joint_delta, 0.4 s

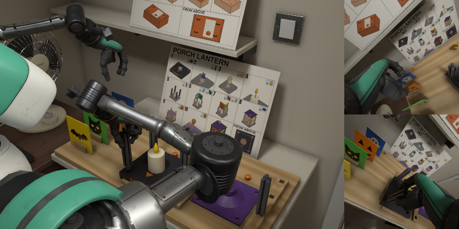R joints 93 15 -83 111 -130 99 -90, 444 70 988, 2 0 -100, 100 -2 2, 15, tips 15 30 125, 24 60 126, 6 61 125, -10 42 56, -22 42 51. L joints 127 55 -104 100 82 -71 45, 574 228 1106, 0 1 -100, -100 2 0, 40, tips 15 -19 124, 24 -74 125, 7 -74 125, -10 -41 66, -21 -39 59. Torso joints 242. Base. Camera -119 -508 1556, 69 51 -52, 59 -81 0

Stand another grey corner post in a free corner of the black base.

R498497504494505508513485t502513497i499492497m499496499r500500500l501499500 L500500500500500500500501t500501500i500499500m500500500r500500500l500500500 B500500500
